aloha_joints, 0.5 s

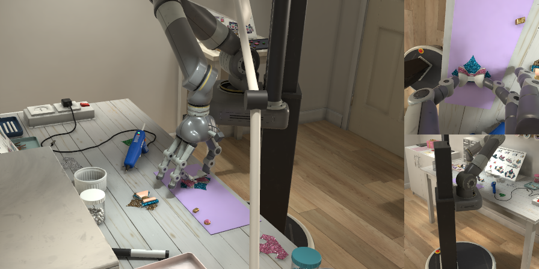R joints -25 47 69 114 -72 69 60, 167 478 793, 1 1 -100, 75 66 1, 52, tips 0 -39 175, 30 101 173, 0 36 178, -30 101 173. Torso joints 613. Base. Camera 74 1805 1478, 5 -92 -39, -100 -8 4
[-0.434, 0.820, 1.203, 1.987, -1.263, 1.205, 1.045, 0.34, 0.000, -0.039, 0.175, 0.030, 0.101, 0.173, 0.000, 0.036, 0.178, -0.030, 0.101, 0.173, 0.613, 0.000, 0.000, 0.000]

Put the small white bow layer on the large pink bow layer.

[-0.451, 0.834, 1.179, 1.994, -1.280, 1.180, 1.065, 0.24, 0.000, -0.035, 0.175, 0.030, 0.100, 0.174, 0.000, 0.029, 0.176, -0.030, 0.100, 0.173, 0.613, 0.000, 0.000, 0.000]
